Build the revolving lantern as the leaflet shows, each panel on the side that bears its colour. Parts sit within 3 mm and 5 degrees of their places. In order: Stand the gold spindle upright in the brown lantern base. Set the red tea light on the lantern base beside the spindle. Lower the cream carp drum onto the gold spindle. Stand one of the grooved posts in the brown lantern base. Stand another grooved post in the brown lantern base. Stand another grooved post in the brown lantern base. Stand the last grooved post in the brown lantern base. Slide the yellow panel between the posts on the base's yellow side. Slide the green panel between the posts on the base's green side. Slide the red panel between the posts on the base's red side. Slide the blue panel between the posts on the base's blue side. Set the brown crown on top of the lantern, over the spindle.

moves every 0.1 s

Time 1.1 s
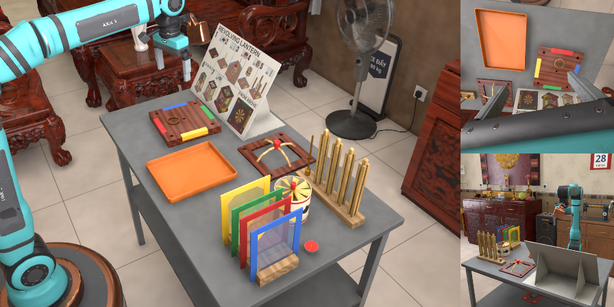C540 R456665542500600500424500565110

R499499499
B504497500
B515490500
B528481500
B538474500
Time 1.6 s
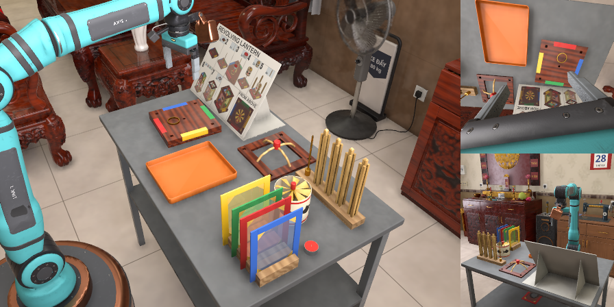C540 R465665544500600500424500565110

B540472500
B537474500
B527481500
B514490500
hold
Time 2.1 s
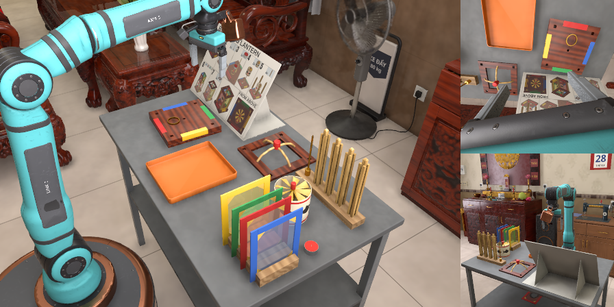C540 R482665548500600500424500565110

hold
hold
R501500501
hold
hold
hold
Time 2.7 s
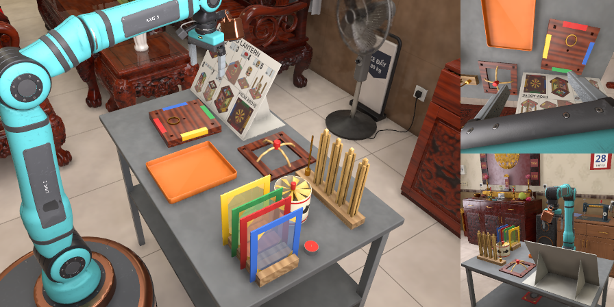C540 R482665548500600500424500565110

R504499496
R511499491500499500495
R523499484500497500500
R534499477500494500484
R543499471500489500500
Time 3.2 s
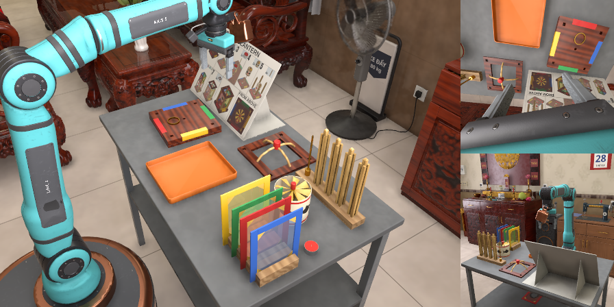C540 R491665542500600500421500561091

R547498467500484500485
R548498466500480499500
R547499467500478499485
R546498468500478499500
R545499468499478500485
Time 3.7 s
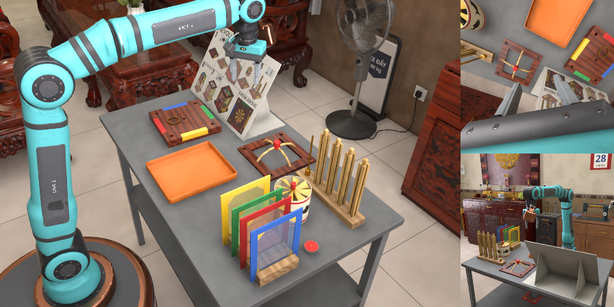C540 R514665528500600501405500532050

R545499468499478500500
R545499468499478499486
R545499468500478499500
R545500468500478499500
R545503468500478500500
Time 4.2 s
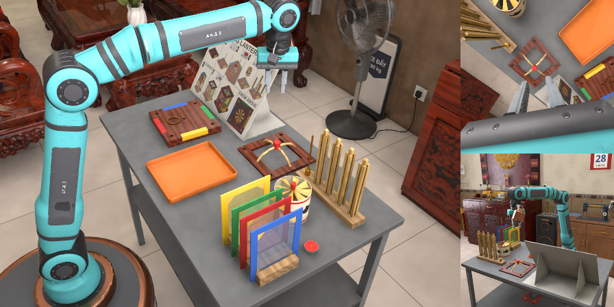C540 R533665514500600500400500501032

R544505468499478500500
R543510468499478500500
R542515469500479499500
R540526472500480499500
R536535476500482499500
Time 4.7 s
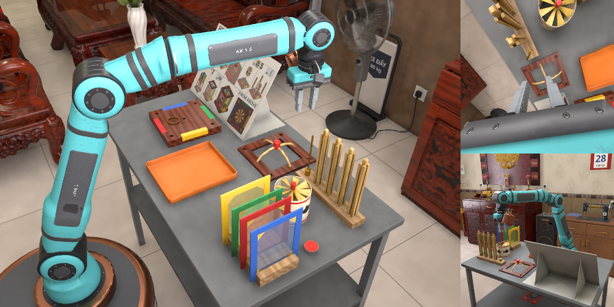C540 R556673499500600501407500464032

R526539482499487500500
R515536489499492500500
R506526495
R501517498
R500507499500500499500
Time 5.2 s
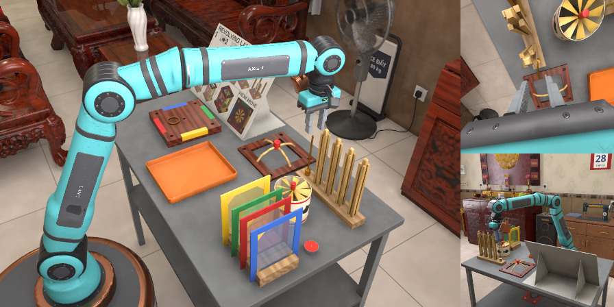C540 R562687495500600500411500455032

R499502500
hold
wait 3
R497497500
hold
hold
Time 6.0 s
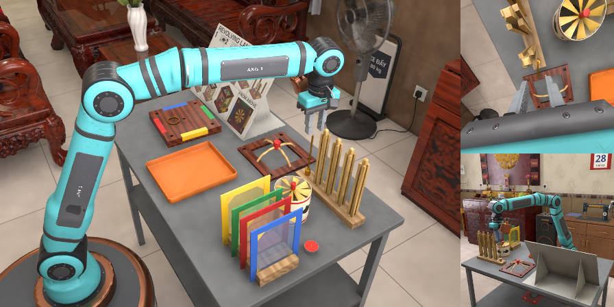C540 R561687495500600500411500455032

hold
R498504499
R497511499
R497518499
R497522500
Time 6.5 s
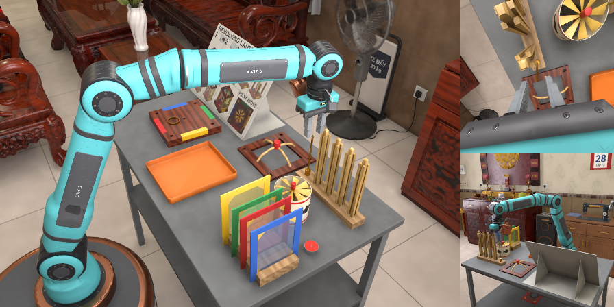C540 R561690495500600500411500455032

R498519500
R498514500
R499506500
hold
hold
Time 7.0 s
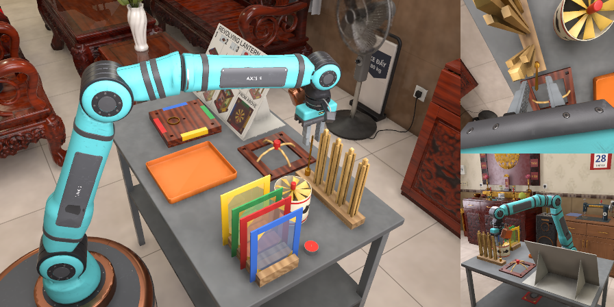C540 R561697495500600500411500455032

R499498500500500500468
hold
hold
hold
R498499500
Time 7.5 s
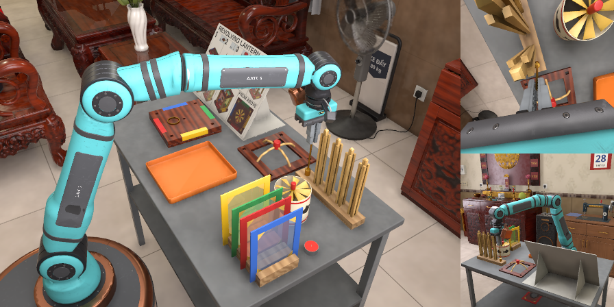C540 R561697495500600500411500455005

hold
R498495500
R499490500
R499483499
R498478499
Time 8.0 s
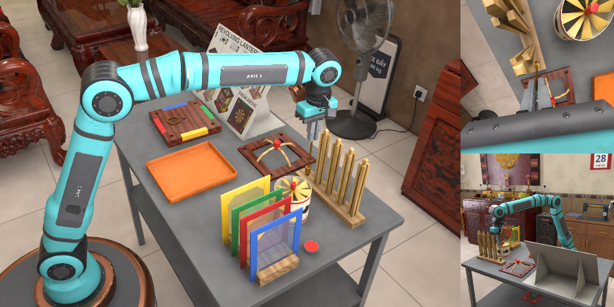C540 R561694495500600500411500455005

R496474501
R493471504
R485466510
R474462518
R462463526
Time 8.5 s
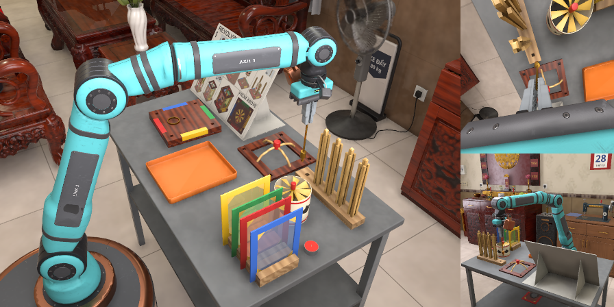C540 R556682498500600500411500455005

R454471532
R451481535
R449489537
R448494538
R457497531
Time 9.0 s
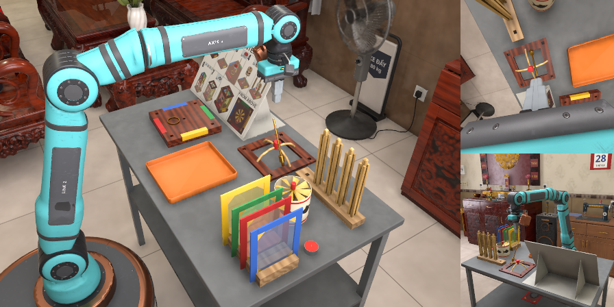C540 R532673516500600499411500455000

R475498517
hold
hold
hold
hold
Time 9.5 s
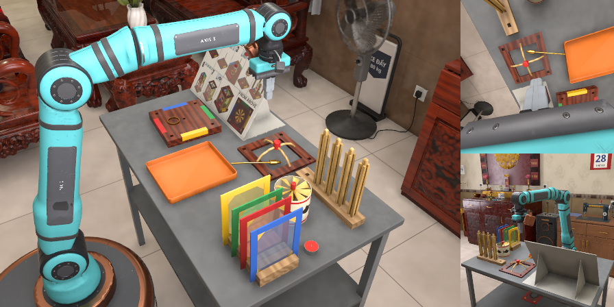C540 R529673519500600500411500455000

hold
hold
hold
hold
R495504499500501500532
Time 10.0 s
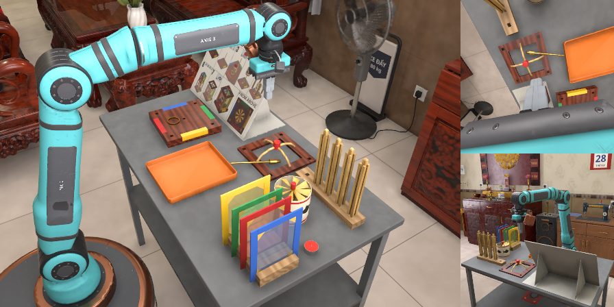C540 R528673519500600500411500455000

R491511498501503500500
R486518497503509501500
R483521496506515502500
R484520496507519502500
R486517497508520502500
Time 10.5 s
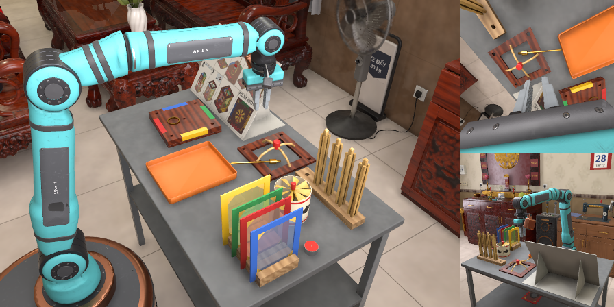C540 R523682517498600507404500473030

R488515498508521501500
R489514499509521501500
R489514499509521500500
R489513499509520500500
R490513498508520499500
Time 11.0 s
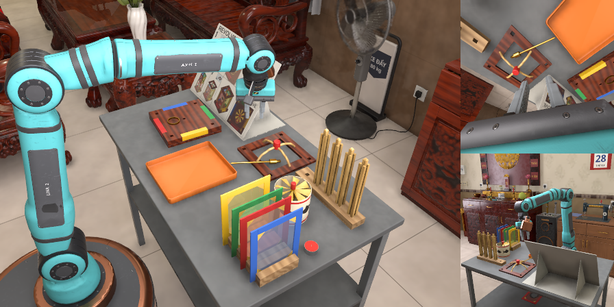C540 R518689516501598521400500506032

R491513498508521499500
R491513498508521498500
R491513498509521497500
R491513498508520496500
R492513498508521496500
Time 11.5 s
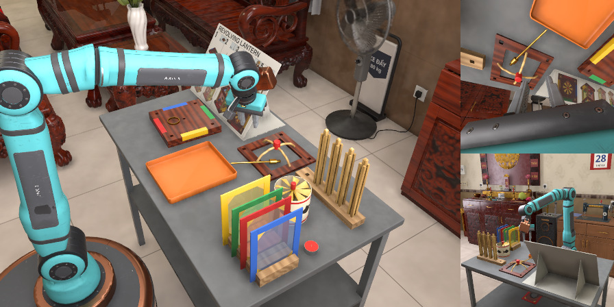C540 R515696516513594531408500539032

R492513498507520496500
R492513498507521495500
R492513497507521495500
R493514497507521494500
R494514496506520494500
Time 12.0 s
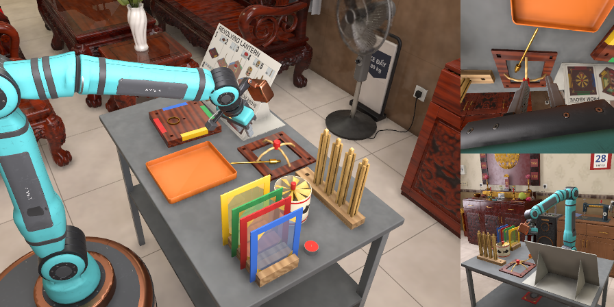C540 R512703514531589534426500567032

R494514497506520493500
R494513497505520493500
R494514496505521493500
R495514496505521492500
R495515495504521492500
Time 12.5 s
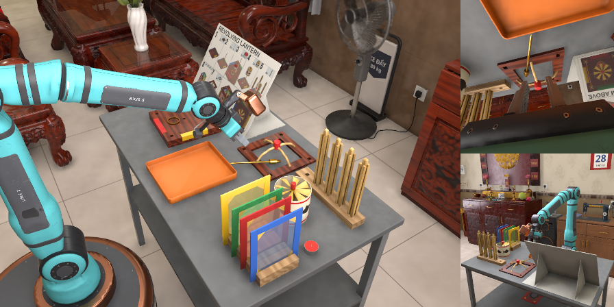C540 R510710513551582528452500588032

R495516495503521492500
R496518495502520492500
R496521495502519492500
R496524496502516493500
R497522497502511495500
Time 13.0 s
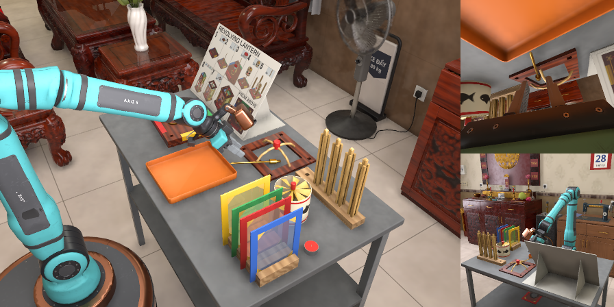C540 R509719511565575514478501597032

R498516499
R499508499500502499500
hold
hold
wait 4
R500499499
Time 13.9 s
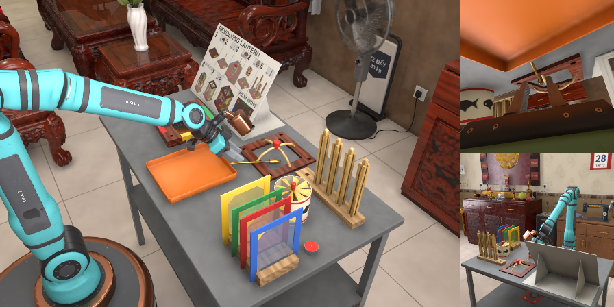C540 R508723511567573512482501598032

hold
hold
hold
R499504499
R500510499
R500515500
